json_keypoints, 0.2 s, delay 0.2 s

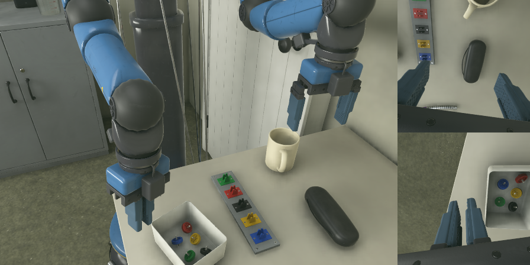R 590 -127 136, 10 -10 -99, -56 82 -14, 12. L 512 239 243, 0 0 -100, 0 100 0, 94. Camera 975 -109 602, -78 18 -60, 22 97 0
{"right": {"points": [578.0, -115.1, 254.9, 599.3, -140.2, 138.3, 581.0, -113.7, 133.8]}, "left": {"points": [512.5, 238.9, 363.3, 512.4, 296.0, 243.4, 512.4, 182.0, 243.3]}}

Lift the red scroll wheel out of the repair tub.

{"right": {"points": [593.1, -63.3, 222.9, 624.6, -89.6, 109.0, 599.2, -70.5, 102.2]}, "left": {"points": [512.3, 238.9, 363.3, 512.3, 295.9, 243.3, 512.3, 181.9, 243.3]}}
